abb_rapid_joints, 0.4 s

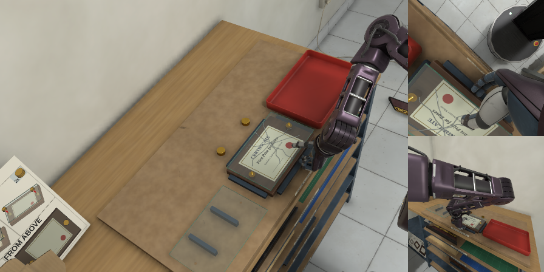R joints 84 40 -125 127 -147 68 107, 431 -130 70, 88 1 -47, -47 0 -88, 43, tips 12 11 105, 20 67 105, 6 67 105, -8 34 56, -18 33 50. Torso joints 765. Base. Camera 94 533 1089, 47 -43 -77, -79 -59 -15
MoveAbsJ [83.8,40.2,-125.5,126.7,-147.2,67.6,106.9], vmax, fine, tool0;
g_MoveTo 42.6;
Set_thumb [12.4,11.5,104.8];
Set_index [20.4,66.7,105.2];
Set_middle [5.6,66.7,104.8];
Set_ring [-8.4,33.5,55.5];
Set_little [-17.7,33.2,49.7];
Set_torso [765.2];
Set_base [0.0,0.0,0.0];

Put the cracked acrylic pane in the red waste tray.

MoveAbsJ [83.8,39.7,-124.5,122.8,-146.9,65.4,104.8], vmax, fine, tool0;
g_MoveTo 42.9;
Set_index [20.4,67.0,105.2];
Set_middle [5.5,67.3,104.8];
Set_ring [-8.5,33.5,55.6];
Set_little [-17.4,33.2,49.6];
